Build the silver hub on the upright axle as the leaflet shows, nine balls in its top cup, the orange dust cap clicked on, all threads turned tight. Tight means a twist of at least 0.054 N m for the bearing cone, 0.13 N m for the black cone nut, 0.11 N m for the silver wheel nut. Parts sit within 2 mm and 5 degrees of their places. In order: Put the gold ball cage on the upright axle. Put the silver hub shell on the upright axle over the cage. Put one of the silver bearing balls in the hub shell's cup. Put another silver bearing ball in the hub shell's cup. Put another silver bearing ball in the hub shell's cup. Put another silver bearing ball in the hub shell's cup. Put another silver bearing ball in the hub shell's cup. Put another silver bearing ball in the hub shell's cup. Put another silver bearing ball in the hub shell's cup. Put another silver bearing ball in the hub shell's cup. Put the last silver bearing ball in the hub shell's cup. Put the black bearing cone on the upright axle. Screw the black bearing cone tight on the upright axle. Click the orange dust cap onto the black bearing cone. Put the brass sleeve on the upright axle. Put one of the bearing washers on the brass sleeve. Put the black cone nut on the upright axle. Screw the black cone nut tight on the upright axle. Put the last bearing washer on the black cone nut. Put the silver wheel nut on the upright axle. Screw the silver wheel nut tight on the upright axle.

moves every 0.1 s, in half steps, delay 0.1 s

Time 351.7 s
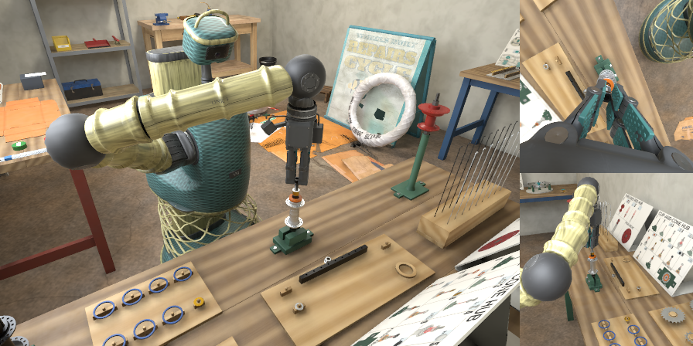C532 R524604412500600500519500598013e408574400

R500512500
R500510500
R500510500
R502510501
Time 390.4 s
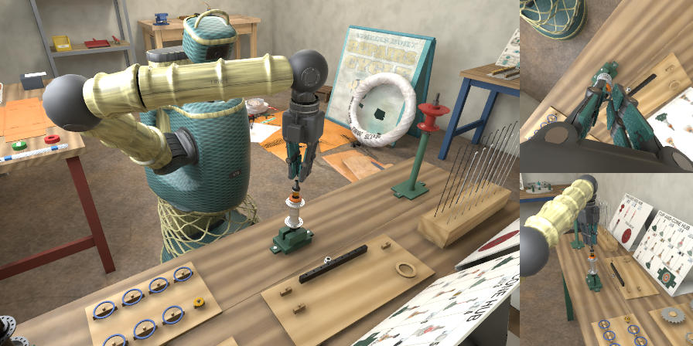C532 R525602415500600500587500451013e405558412

R493502492
R493502492
R493500492
R493502492e495508494
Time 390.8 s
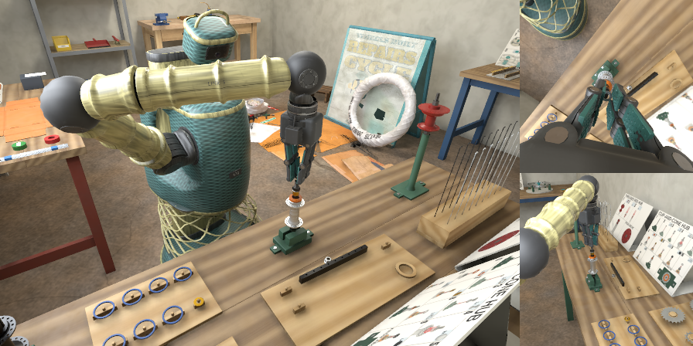C532 R524602413500600500587500451013e404559411

R496506495e496510492
R500510500
R502512501
R502512501
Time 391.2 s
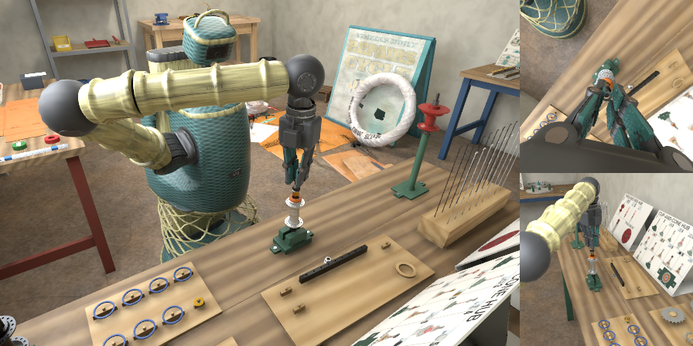C532 R523604412500600501587500451013e403560410

R500512500
R500510500
R500510500
R500510500
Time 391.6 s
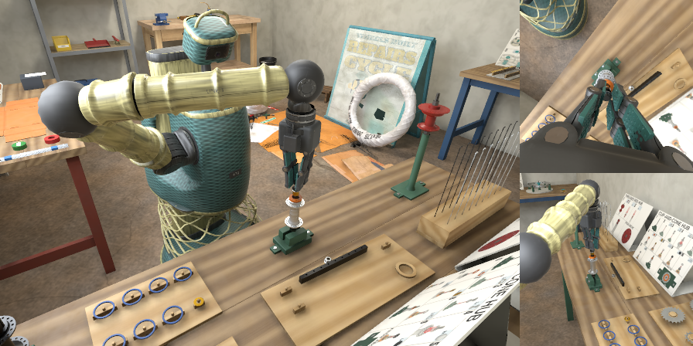C532 R523606412500600500587500451013e403561410

R500510500
R500510500
R502510501
hold
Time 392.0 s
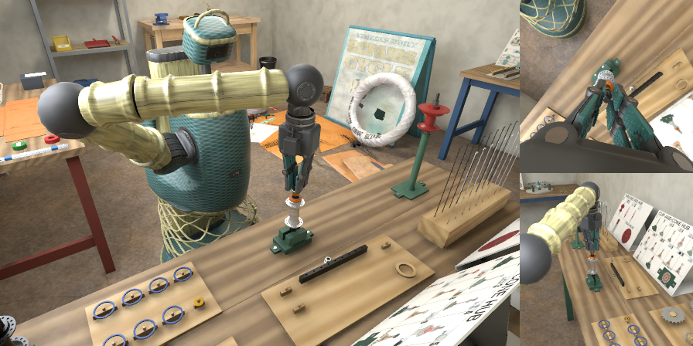C532 R523608412500600500587500451013e403561409

R500500500
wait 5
R502500501500500500512
hold
hold
hold
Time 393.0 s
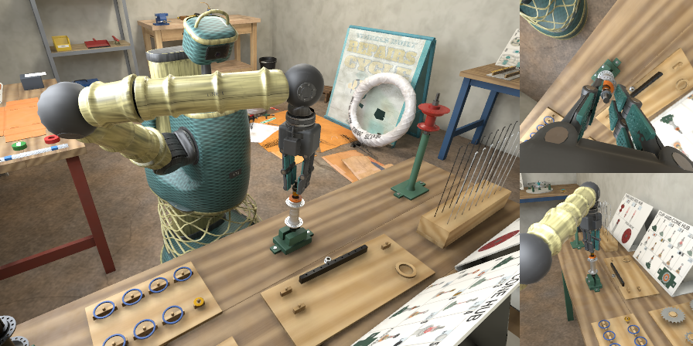C532 R523608412500600501587500451025e403561409

hold
R500486500
R499462502
R502434501
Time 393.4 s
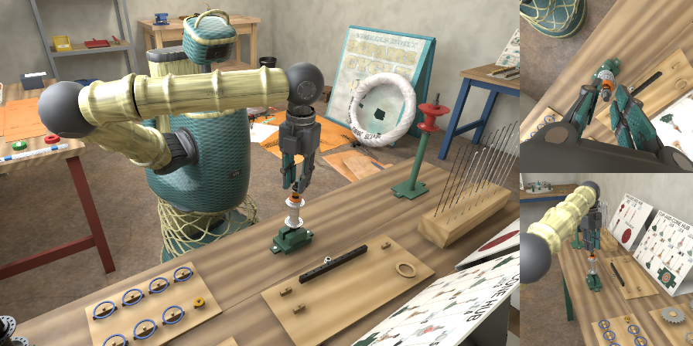C532 R523606412500600501587500451026e403561410

R503412500e512474520
R520418488500492500500e530480513
R541444466500480500500e555490505
R562480452499472502500e571504494
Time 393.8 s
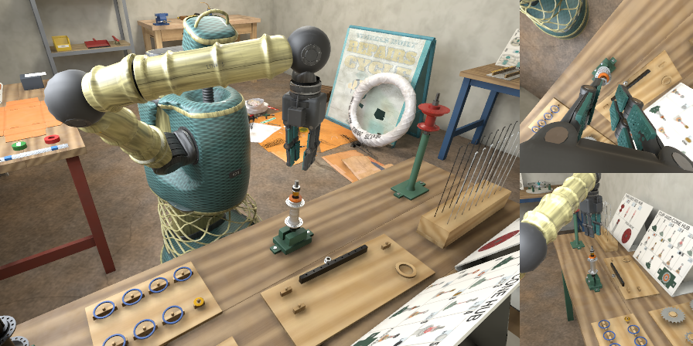C532 R526589410501600501589500454026e406556413

R569504447499466502500
R560528453499464502500
R544552466498464499500
R527576478498464499500e516540469
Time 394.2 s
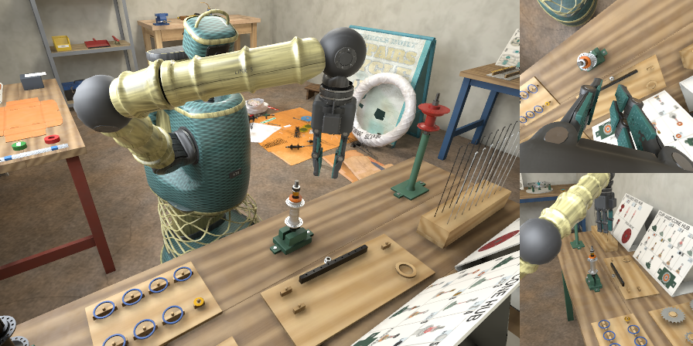C532 R539592400499600501597501477026e421558411

R510592490498464499500e500546464
R502602497498464499500e490548464
R500602500500464500500e490548467
R502604501500464500500e493548469
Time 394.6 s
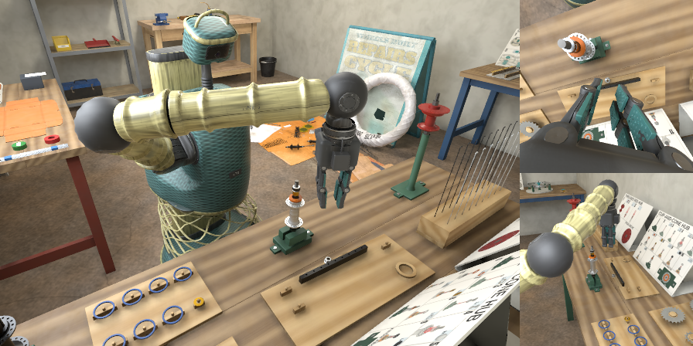C532 R541612398500600500600500504026e422567404

R501604498500464500500e493548469
R501600498500464500500e495546474
R502598501500466500500e497546475
R500582500500472500500e499540479
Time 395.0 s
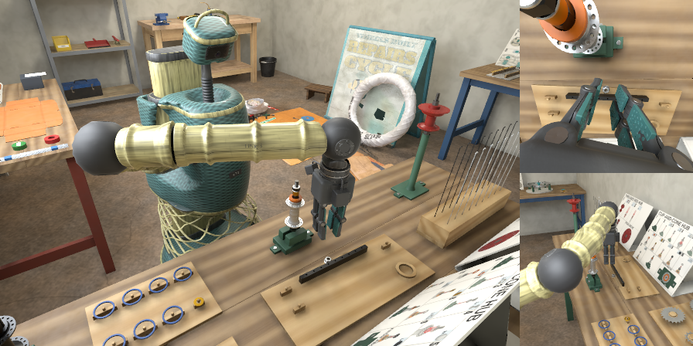C532 R541634398499600501595500531026e421577398

R498554499500480500500e498526486
R502528501498488499500
R502510501
R500502500500500500500
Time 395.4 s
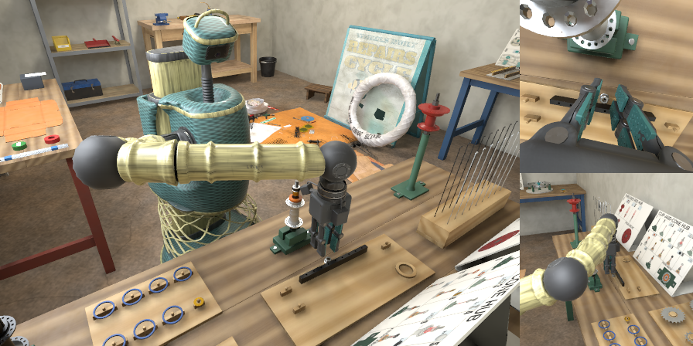C532 R541644398500600500590500543026e421583395

hold
hold
hold
R503508500
R504518498500498500500
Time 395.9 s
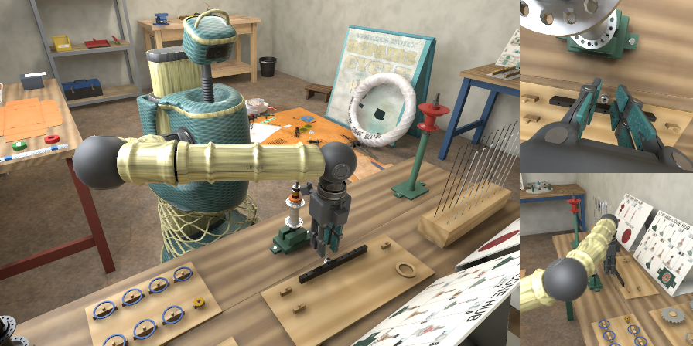C532 R541645398500600500590500543026e421584395

R503524500
R500522500
R500518500
R502514501
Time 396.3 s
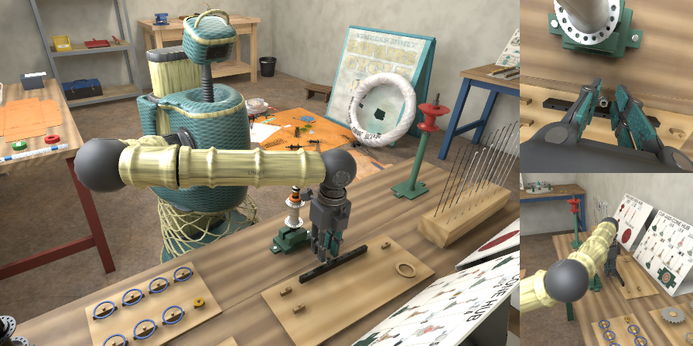C532 R542649397500600500590500544026e421585394

R502508501
hold
R500500500500500500483
hold
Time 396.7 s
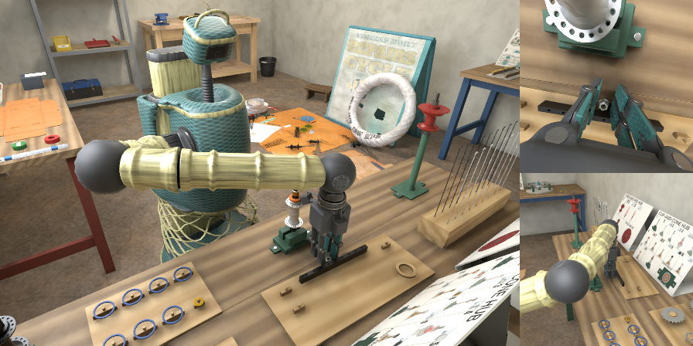C532 R542651397500600500590500544026e422586394

hold
hold
hold
hold
R499472502e496496502
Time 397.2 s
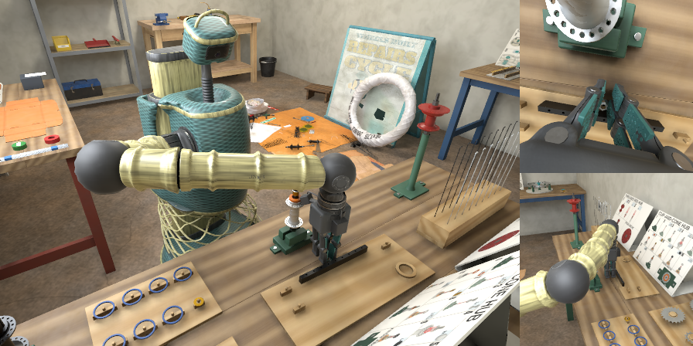C532 R542651397499600500590500544015e422586394

R494446498500498500500e491488505
R473424486500484500500e472484506
R451418475500468500500e454488504
R438412469500458500500e444492504
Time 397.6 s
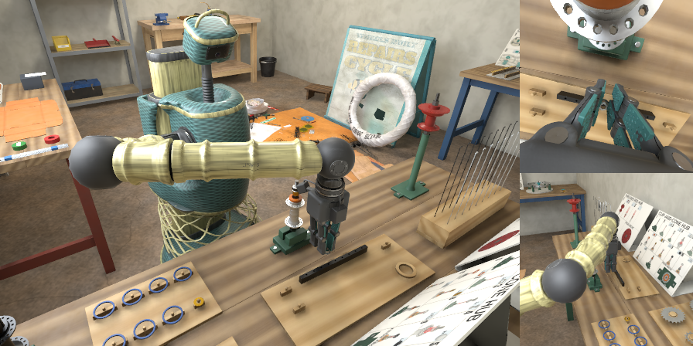C532 R538639395500600500586500551015e419584395

R437414476499454502500e448492505
R444408494499452502500e455486508
R452404513499452502500e466480511
R460406535499452502500e476476514
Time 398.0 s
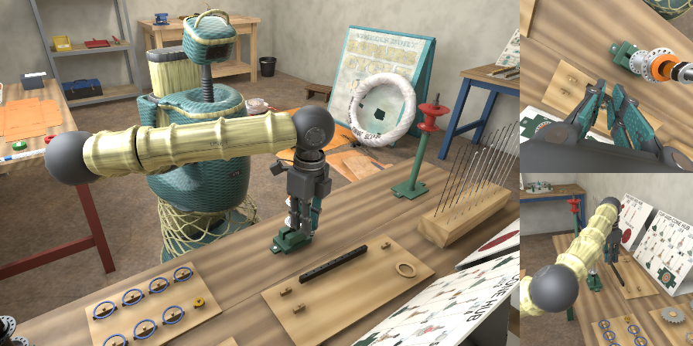C532 R527622391500600500567499574015e407582396

R465414551500452503500e483476515
R469430569500450503500e486482512
R474452579499454502500
R483474568499466502500
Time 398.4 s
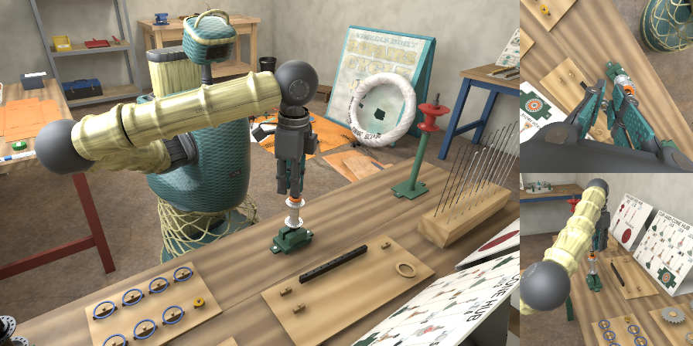C532 R518603403500600500533500595015e402577399

R489490550502478501500
R498500526502488501500
R500500510
hold
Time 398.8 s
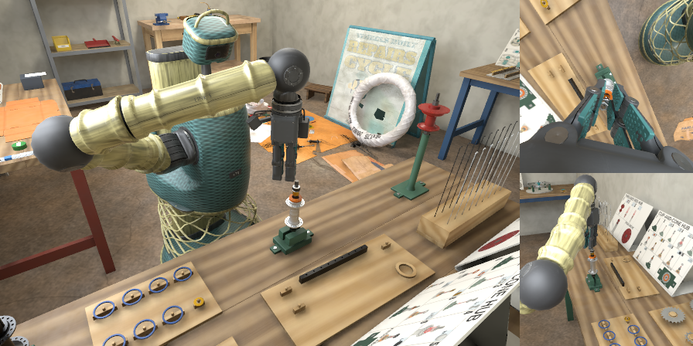C532 R516601412500600500519500598015e401575400

hold
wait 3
R503500502
R508502503
R510502503
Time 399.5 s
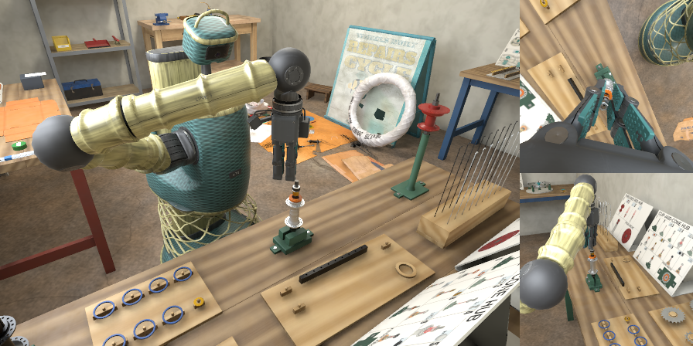C532 R516601412500600500519500598015e401575400

R512502504
R511502506
R509502505
R506504502
